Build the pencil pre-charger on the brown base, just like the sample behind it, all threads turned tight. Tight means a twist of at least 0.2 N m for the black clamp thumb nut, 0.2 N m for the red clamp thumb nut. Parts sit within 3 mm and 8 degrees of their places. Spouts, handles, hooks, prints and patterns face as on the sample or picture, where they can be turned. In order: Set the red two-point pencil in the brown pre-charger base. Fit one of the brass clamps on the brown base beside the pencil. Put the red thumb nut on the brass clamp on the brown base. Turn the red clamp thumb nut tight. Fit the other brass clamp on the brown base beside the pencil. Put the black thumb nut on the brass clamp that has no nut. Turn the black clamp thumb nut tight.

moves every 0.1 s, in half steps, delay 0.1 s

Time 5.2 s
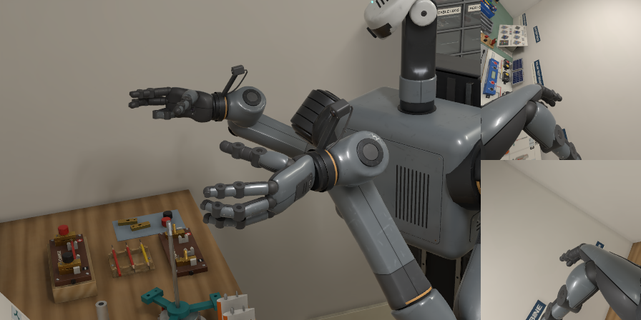C524 R444641645445485418417495556096t517487622i529606623m506607625r487540567e566699663 L485617504402483513517477596096t517513622i529394623m506393625r482393621e573698501

R502500502 B500500524
R501500504 L498500502 B500500509
L497500504
hold
hold
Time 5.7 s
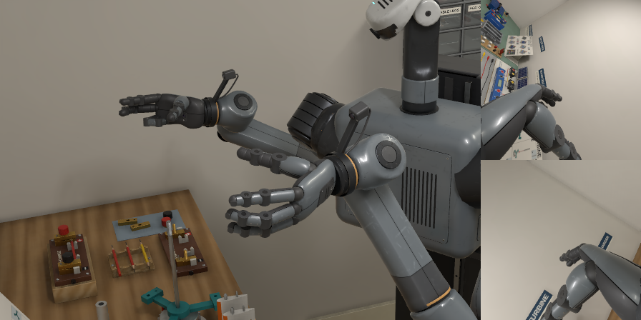C524 R442641638450485415414495551096t517487622i529606623m506607625r487540567e561699662 L491617499402483507511477597096t517513622i529394623m506393625r482393621e581698501

hold
hold
R505500507488498496500t500503501i500498501m500497500
R508500515475496490500t500508502i499492501m500492500
R502510523456494483500t500512502i499489501m500488500e530476505
